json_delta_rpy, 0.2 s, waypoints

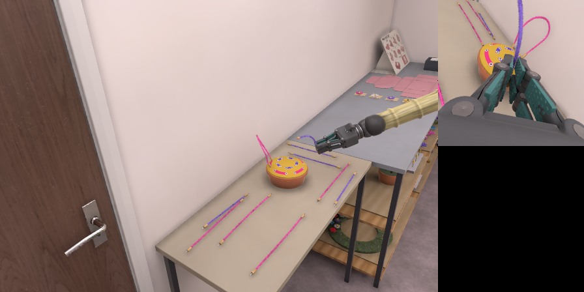R 733 -334 148, 70 64 -32, 71 -67 22, 7. Base. Camera 282 865 847, 56 -68 -48, -79 -61 -8

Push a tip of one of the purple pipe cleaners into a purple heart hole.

{"arm": {"position": {"x": 23.9, "y": -10.9, "z": 8.6}, "rotation": {"roll": 9.5, "pitch": -1.1, "yaw": 3.4}, "grip": 0.04}}
